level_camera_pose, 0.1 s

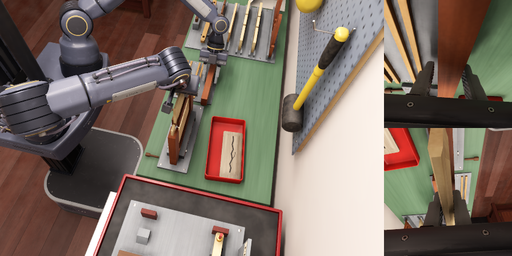R -10 714 579, 9 92 39, -97 0 22, 14. L 100 937 834, -11 87 -49, 97 0 -22, 40. Base. Camera 972, 2 85 53, 100 -3 0
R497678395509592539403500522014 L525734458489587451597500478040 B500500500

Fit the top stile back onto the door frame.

R497679395509592539403500522000
